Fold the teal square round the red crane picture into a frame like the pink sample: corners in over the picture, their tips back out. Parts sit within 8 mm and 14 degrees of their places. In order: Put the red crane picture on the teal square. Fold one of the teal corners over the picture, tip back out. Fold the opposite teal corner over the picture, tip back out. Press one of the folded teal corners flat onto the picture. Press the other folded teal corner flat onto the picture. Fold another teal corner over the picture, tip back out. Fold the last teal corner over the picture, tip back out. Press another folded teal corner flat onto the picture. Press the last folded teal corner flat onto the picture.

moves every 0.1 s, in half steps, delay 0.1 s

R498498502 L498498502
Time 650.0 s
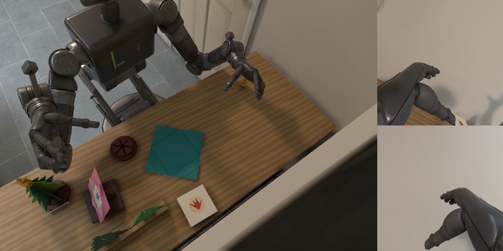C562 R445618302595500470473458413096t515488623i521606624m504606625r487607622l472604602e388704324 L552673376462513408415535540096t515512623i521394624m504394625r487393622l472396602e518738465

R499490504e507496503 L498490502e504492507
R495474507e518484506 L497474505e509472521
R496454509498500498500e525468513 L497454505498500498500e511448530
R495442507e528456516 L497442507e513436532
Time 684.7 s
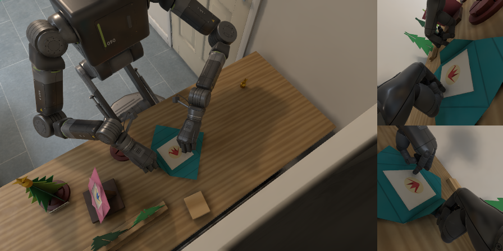C562 R473727327516598486588479456000t521544580i517548625m506544574r490540566l478538560e374713362 L505729341511592462552527581000t521456580i517451624m506456574r490460566l478462559e541680450

R552494537 Li500499500
R540504532 Li499496501
R530510524 Li500501500
R517510512 Li500503500
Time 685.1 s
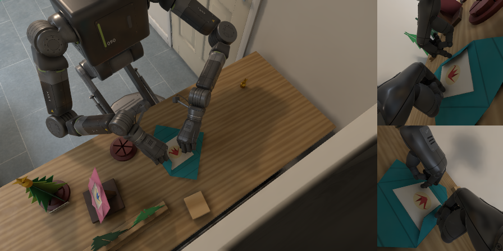C562 R482727334516598486588479456000t521544580i518548625m506544574r490540566l478538560e382715364 L504729341511592462552527581000t521456580i517452624m506456574r490460566l478462559e541680450

R507512505i500501500 Li501504499
R500516500 Li500502499
R500524500 Li501504498
R498526500i499502501 Li501506498
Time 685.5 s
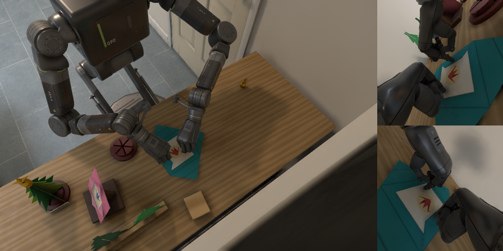C562 R483728334517597485587478456000t521544580i518546624m506544574r490540566l478538560e382716365 L504728341511592462552527581000t521456580i517453624m506456574r490460566l478462559e541680450

Ri499501500 Li501506498
R496526501i499502501
Ri499503501
Ri499500500 Li501506497
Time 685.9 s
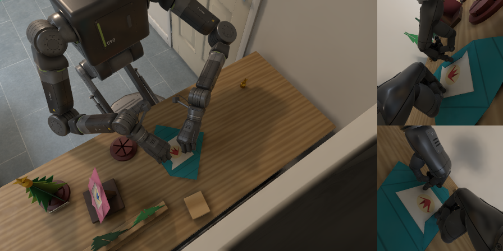C562 R483728334518597485587477457000t521544580i517546624m506544574r490540566l478538560e382716365 L504729341511592462552527581000t521456580i518454624m506456574r490460566l478462559e541680450

Ri499502501 L503514503
Ri499503501 L503494503
L506472509
Ri499504501 L524454525502498502500
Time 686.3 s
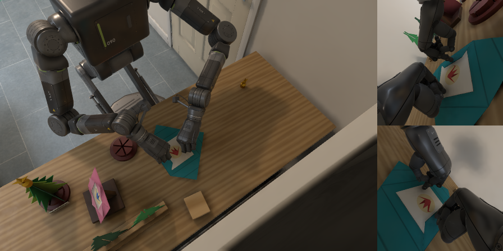C562 R483728334518597485587477457000t521544580i517547624m506544574r490540566l478538560e382716365 L505727342511593464552526582000t520457581i518457623m506456574r490460566l478462559e541679450

R498524500 L545450545501496504500i500499500
L567470567501494506500i500498501
L577488577501494506500
Ri499505502 L580504582503492505500
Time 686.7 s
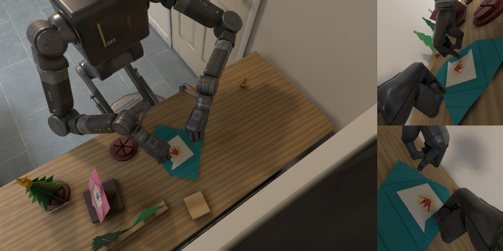C562 R483728334518597485587477457000t521544580i517546624m506544574r490540566l478538560e382716365 L515721353510593464548527583000t521456580i518455623m506456574r490460566l478462559e548674463

L577510579503492505500i499498501
L554528555i499498501e509486559
L527546529500498502500e500502527
L506548507i500498501e497512503
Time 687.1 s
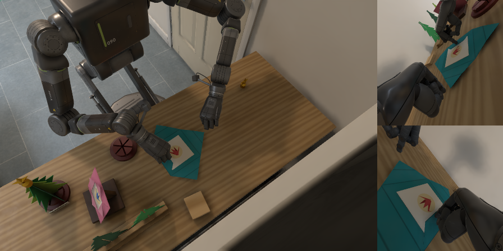C562 R483728335518597485587477457000t521544580i517548625m506544574r490540566l478538560e382716365 L527725365508593466544527585000t521456580i517453624m506456574r490460566l478462559e550671476

Ri499503501 L495534497
L484516485
L477506479
L468504475
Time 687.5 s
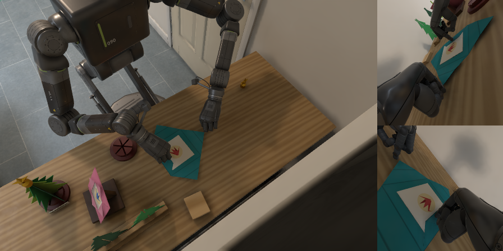C562 R483728335518597485587477457000t521544580i517548625m506544574r490540566l478538560e382716365 L525729364508593465544528585000t521456580i518454624m506456574r490460566l478462559e549673475

L463500472i499498501
L455494465
L450486460i499497501
L445478455
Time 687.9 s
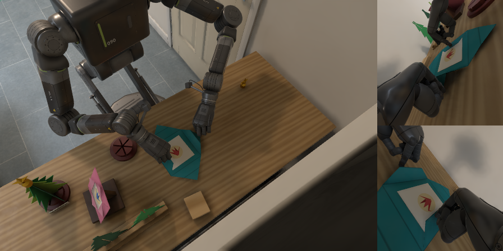C562 R483728335518597485587477457000t521544580i517549625m506544574r490540566l478538560e382716365 L516728358508594466544527585000t521456580i517453624m506456574r490460566l478462559e547678468

L443478456
L447488459
Ri500501500 L453502466
L463510474
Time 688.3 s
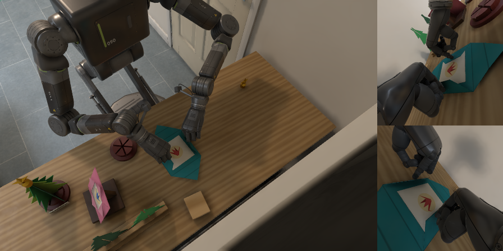C562 R483728334518597485587477457000t521544580i517549625m506544574r490540566l478538560e382716365 L506726351508594466544527585000t521456580i517452625m506456574r490460566l478462559e543682459

L478512483i500501500
L490512490
Ri499504501 L497514497
L500520500
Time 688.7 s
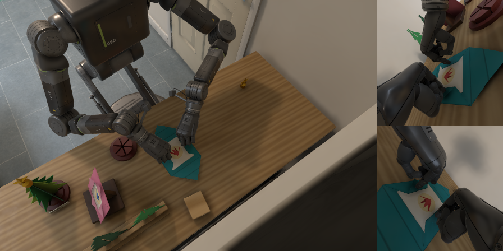C562 R483728334518597485587477457000t521544580i517549625m506544574r490540566l478538560e382716365 L503728348509594466544527585000t521456580i517453624m506456574r490460566l478462559e541684456

L502524502
Ri500498500 L502524502
hold
Ri500497499
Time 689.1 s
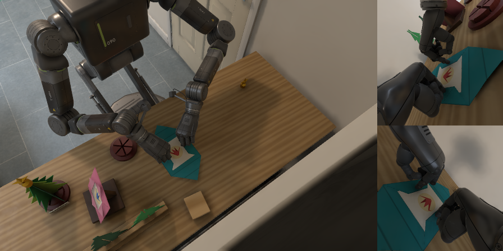C562 R483728335518597485587477457000t521544580i517550625m506544574r490540566l478538560e382716365 L502728348508593464544529585000t521456580i517453624m506456574r490460566l478462559e540685457

hold
Ri500497499 Li500499500
R496516499i500499500
R494500499 Li500500501
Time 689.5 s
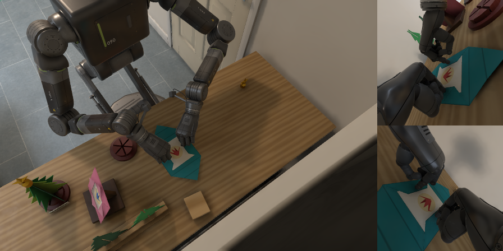C562 R483728334518597485587477457000t521544580i517549625m506544574r490540566l478538560e382716365 L502728348508593464544529585000t521456580i517453624m506456574r490460566l478462559e541685457

R483492498i501496499
R466492495
R458498495 Li500498501
R464504496i500501500
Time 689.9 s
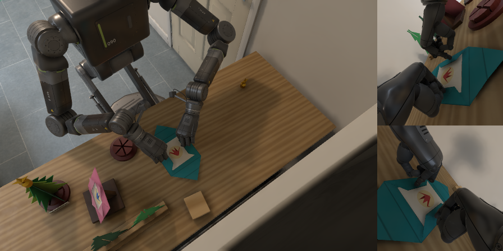C562 R477727334516598486587479456000t521544580i518546624m506544574r490540566l478538560e377715365 L502728348508593464544529585000t521456580i517454624m506456574r490460566l478462559e541685457

R479508497 Li499497501
R491512498
R500518498i499502501 Li499497501
R502524500i499503501
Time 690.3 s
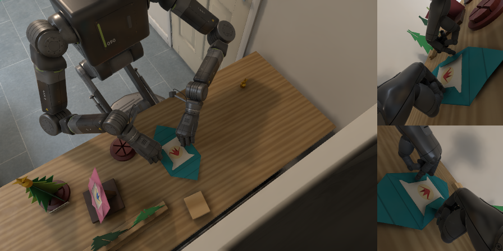C562 R475729334517597486587478456000t521544580i518547624m506544574r490540566l478538560e374715365 L502728348508593464544529585000t521456580i517453624m506456574r490460566l478462559e541685457

R500528500i499502501 Li499497501
hold
R500528498i499502501
Ri499503501
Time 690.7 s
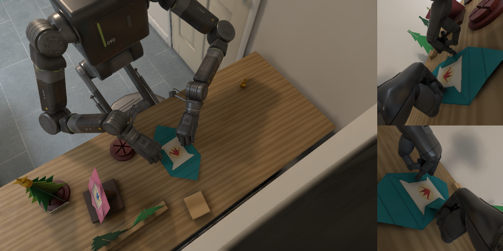C562 R475729334518597485587477457000t521544580i518545624m506544574r490540566l478538560e374715366 L503728348508593464544529585000t521456580i517452624m506456574r490460566l478462559e541685457

Ri499504501 Li500497501
hold
hold
L502522500
Ri498508502 L502510500
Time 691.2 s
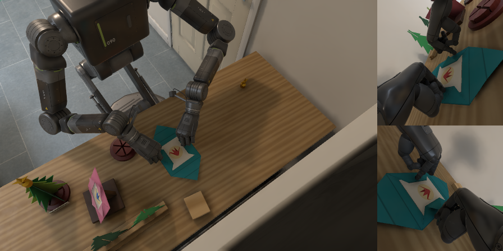C562 R475729334518597485587477457000t521543580i518545623m506544574r490540566l478538560e374715366 L503728348508593464544529585000t521456580i517452624m506456574r490460566l478462559e541685457

L502498502
Ri498509503 L507494515i499497501
L514492527
Ri499507502 L519496537i500501500
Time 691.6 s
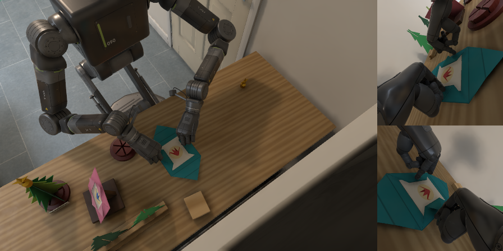C562 R475729334518597485587477457000t521543581i518545624m506544574r490540566l478538560e374715366 L503727350509594466544527585000t521456580i517449625m506456574r490460566l478462559e541684457

Ri498508502 L518500533i500503499
L513506522
Ri498509503 L506508509
Ri498511504 L502514500
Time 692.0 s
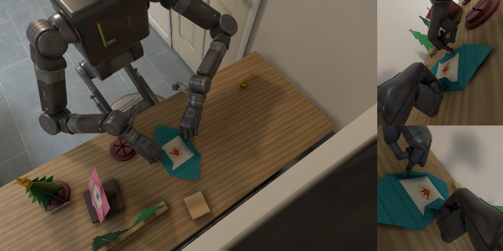C562 R475729334518597485587477457000t521544580i518546623m506544574r490540566l478538560e373715366 L506727356509593465544527585000t521456580i517452625m506456574r490460566l478462559e543683464

R498524500 L502516498
R500506498i498508502 L502522498
R505482495 L502524498
R525460482498492502500 L502526500e498502498
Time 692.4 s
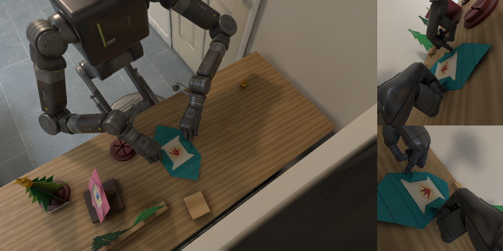C562 R474728334516598486588479456000t521544580i517550625m506544574r490540566l478538560e374715365 L506729356508593464544529585000t521456580i517454624m506456574r490460566l478462559e543684465

R546446469496482501500i500501500 Li500499500
R569466453497470503500i500499500 Li500498501
R586486444497464503500i500499500 Li500499500
R592500438494460501500 Li500501500
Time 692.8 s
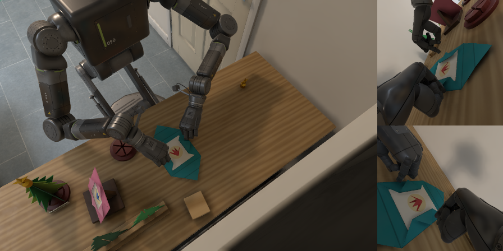C562 R484721328517598486593479469000t521544580i517548624m506544574r490540566l478538560e382711357 L506729356508593464544529585000t521456580i517454624m506456574r490460566l478462559e543683464

R594502435494460501500 Li500499500
R594502437494460501500 Li500500501
R594500437494460501500 Li499496501
R592502438494460499500 Li499497501
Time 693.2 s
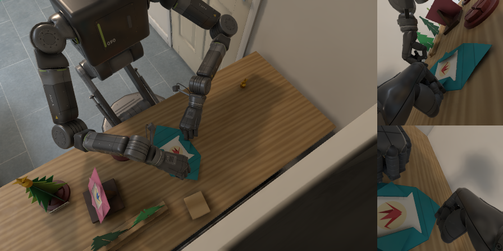C562 R504721315519597488598481499000t521544580i517548624m506544574r490540566l478538560e402700344 L506729356508593464544529585000t521456580i518454624m506456574r490460566l478462559e543683464

R589508441494462499500 Li499496501
R562528459496474499500
R532546478496486499500
R505548495498494500500 Li499494502
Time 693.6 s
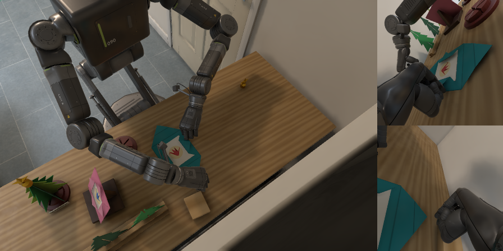C562 R517726306521597489597481518000t521544580i517548624m506544574r490540566l478538560e417691342 L506729356508593464544529585000t521456580i517453624m506456574r490460566l478462559e543683464

R497532503 L503526503506498499500i499493502
R489516515
R481510525
R475508534 Li499493502
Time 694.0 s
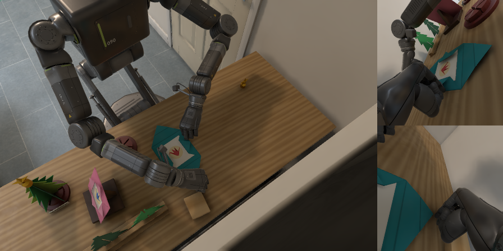C562 R516729308522597488596481519000t521544580i517548625m506544574r490540566l478538560e416693342 L506729356508593465544529585000t521456580i517452624m506456574r490460566l478462559e543683464

R472504537 Li499494502
R468496546 Li500501500
R465488551i500499500 Li500502500
R461482556i500499500 Li501503499
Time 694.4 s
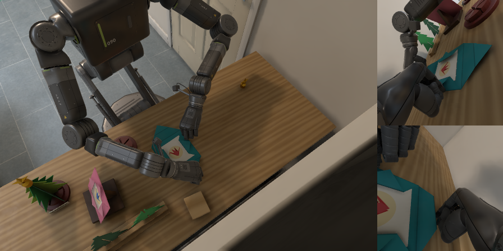C562 R510728315521597488596481519000t521544580i517548625m506544574r490540566l478538560e409697344 L506729356508593464544529585000t521456580i517452624m506456574r490460566l478462559e543683464

R460484556 Li501503499
R463492552 Li500501499
R469498542i500501500 Li500501500
R471506533 Li500502499
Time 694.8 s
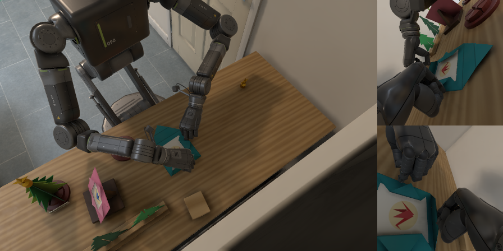C562 R503726325521597488596481519000t521544580i517547624m506544574r490540566l478538560e399701345 L506729355508593464544529585000t521456580i518454623m506456574r490460566l478462559e543683464

R474506529 Li500503499
R484506518i500502501 Li501505498
R494508508i500502501
R500510502 Li501506498
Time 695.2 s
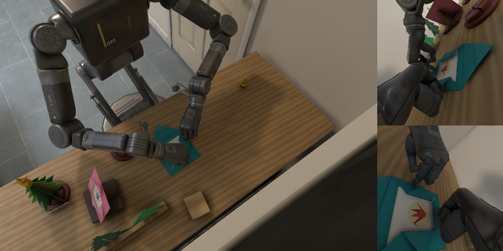C562 R498727330521597488596481519000t521544580i518547624m506544574r490540566l478538560e393704347 L506729355508593464544529585000t521456580i518454623m506456574r490460566l478462559e543683464

R500516500 Li501507497
R500520500i499501500 Li502509496
R498526500 Li502510496
R498528498
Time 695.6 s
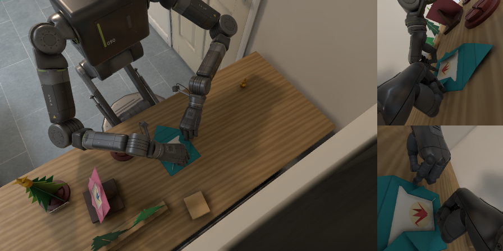C562 R499728331522597488596480519000t521544580i518546624m506544574r490540566l478538560e393704347 L506728355509593464544529585000t521456580i519455623m506456574r490460566l478462559e543683464

R498526498 Li500511495
Li502510495
Li502510495
Ri499503501 Li502509495
